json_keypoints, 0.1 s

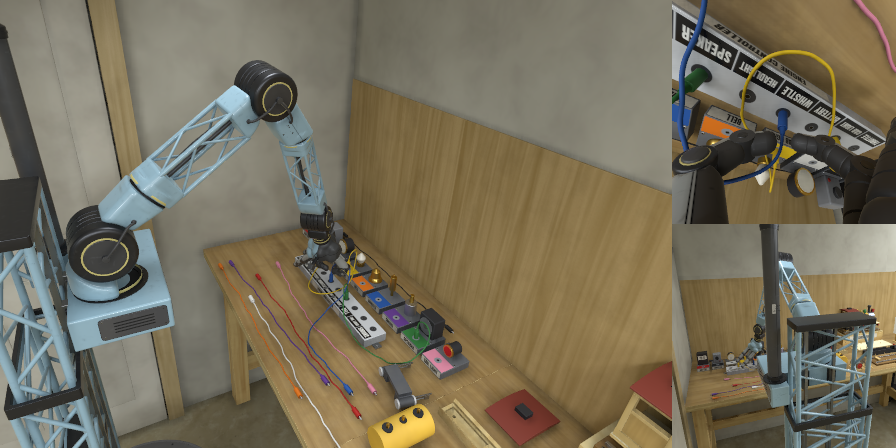R 733 178 76, 32 20 -93, -53 85 0, 15, tips 0 -20 157, 30 125 157, 0 18 160, -30 123 159. Base. Camera 112 -981 973, 42 77 -47, 89 -46 5
{"arm": {"points": [694.3, 153.5, 186.9, 742.3, 162.7, 75.9, 723.6, 192.5, 75.9], "thumb": [0.0, -20.4, 157.5], "index": [30.3, 124.9, 156.8], "middle": [0.0, 18.0, 159.8], "ring": [-30.3, 122.8, 158.7]}, "base": [0.0, 0.0, 0.000]}

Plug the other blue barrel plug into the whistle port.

{"arm": {"points": [688.4, 149.3, 211.6, 736.6, 158.2, 100.5, 717.5, 188.5, 100.5], "thumb": [0.0, -21.3, 157.8], "index": [30.3, 124.6, 157.2], "middle": [0.0, 18.6, 159.7], "ring": [-30.3, 124.5, 156.8]}, "base": [0.1, 0.0, 0.000]}
